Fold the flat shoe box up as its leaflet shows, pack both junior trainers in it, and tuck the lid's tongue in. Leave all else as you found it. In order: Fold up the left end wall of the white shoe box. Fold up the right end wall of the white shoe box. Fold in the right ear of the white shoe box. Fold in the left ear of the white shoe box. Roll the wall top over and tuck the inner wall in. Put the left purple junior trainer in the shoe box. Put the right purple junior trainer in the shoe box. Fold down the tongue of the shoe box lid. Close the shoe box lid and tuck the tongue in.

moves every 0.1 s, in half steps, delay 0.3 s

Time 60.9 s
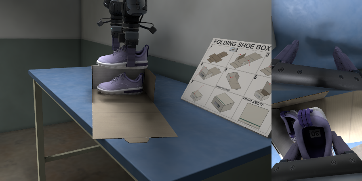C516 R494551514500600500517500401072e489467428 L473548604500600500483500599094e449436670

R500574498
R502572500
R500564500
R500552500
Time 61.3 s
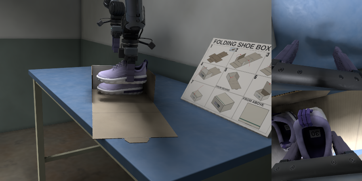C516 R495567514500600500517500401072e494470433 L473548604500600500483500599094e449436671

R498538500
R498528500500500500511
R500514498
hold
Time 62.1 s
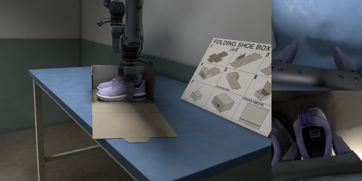C516 R495583514501600500517500401078e497474441 L473548604500600500483500599094e449436670

R500500500
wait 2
R500454500 L495504454492500500460
R500408500 L492508408485500497460
R498392492498502500500 L490508386483500495460
R499398494498504500510 L489508392483500497460
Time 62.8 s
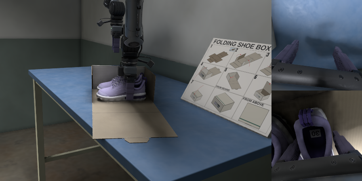C516 R495582514500600500517500401083e497474441 L473548604500600500483500599094e449436671

R502414489500512500500 L490508396483500497460
R503434475500524500500 L492508396481500498460
R502460459498540500500 L492506404483500497460
R505482450500554500500 L493504422487500496460e492530459
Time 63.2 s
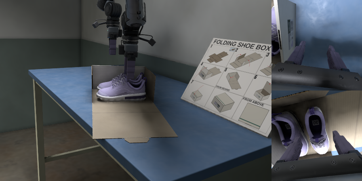C516 R495561513500600500515500401083e494469431 L471550582502599488484512598060e442447659

R505494442500562500500e451460458 L495504442491500498500
R508498437500564500500e448460463 L498502460494500499500
R504502436500566500500 L496500480496500501500
R508502437500566500500 L499500494
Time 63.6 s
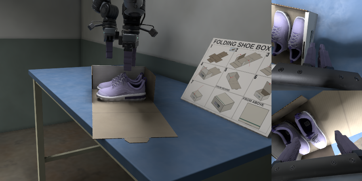C516 R495552506500600500486500401093e486462422 L469551562504597476484524596012e438455648

R508502437500566500500
R506502438500566500500
R506502438498566500500
R506502438498564500500
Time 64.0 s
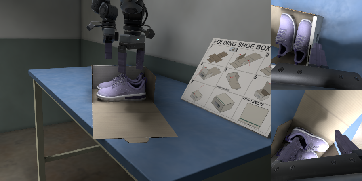C516 R497552490500600500435500424093e476453415 L469551556504596473484527595000e438457645

R506502438500564500500
R506500438500566500500
R506500438500566500500
R506502438500566500500
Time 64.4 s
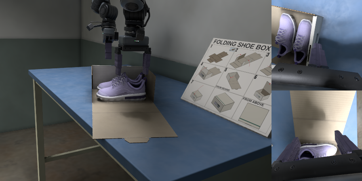C516 R498552476500600500406500465093e470445410 L469551556504596473484527595000e438457645

R506502438500566500500
R506502438500566500500
R506502438500566500500e490470490
R506502436498566500500
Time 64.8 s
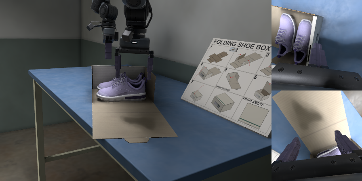C516 R499552462500600501401500515093e468436405 L469551556504596473484527595000e438457645

R504502438498566500500
R506502438500566500500
R506500438500566500500
R506502438500564500500
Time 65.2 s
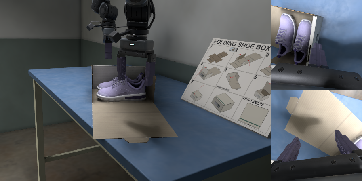C516 R501553448500600500421500562093e466430403 L468551556504596473484527595000e438457645

R508508435500558500500
R507516431498550500500
R510530427496536499500
R511544422494522499500
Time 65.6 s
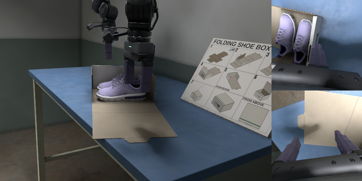C516 R502553436500600500455500589093e464425402 L469551556504596473484527595000e438457645

R515556418491510498500
R514560416491502498500
R512554424492500500500
R512546437492500500500
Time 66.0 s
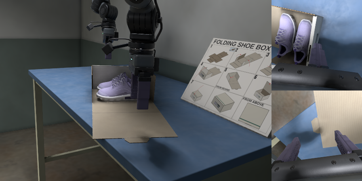C516 R504561417501600497484503599093e462428403 L469551556504596473484527595000e438457645

R509536453
R506524466496498499500
R502512481
hold
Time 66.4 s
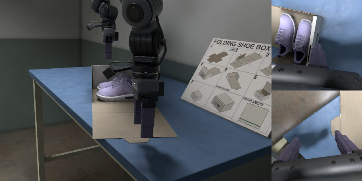C516 R507572403501600492484509598093e465438407 L469551556504596473484527595000e438457645

hold
hold
hold
hold
L502500500
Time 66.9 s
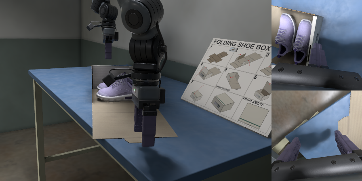C516 R507575398502599490483510598093e466441409 L469551556504596473484527595000e438457645

L502500502
hold
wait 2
R498528500498506498500 L499536494491500498500
R494554503498512498500 L498568488485500497500
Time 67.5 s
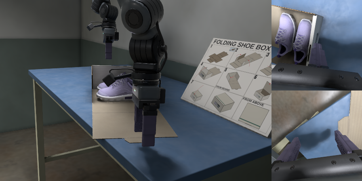C516 R507575398502599490483511598093e466441409 L469551556504596473484527595000e438457645

R494550511500508498500 L501552484
R500530508499502496500 L504522477496500501500
R498514509 L502506481
R499504515
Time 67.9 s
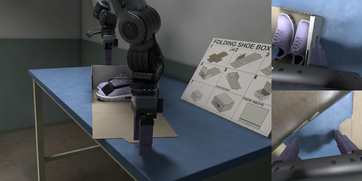C516 R507582399502599489489511599093e466447412 L469560555506594468484533593000e439459644

R497500515 L500500500
R497498515501500504500
R498494509503502514500
R501492506504502522500
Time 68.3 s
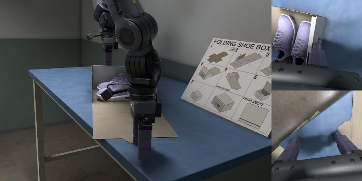C516 R506585400503599488489512599092e466450415 L469562552505594467484534593000e439461641

R502494510509496527500
R502496512516490528500
R505496515523486514500
R504498520528486497500
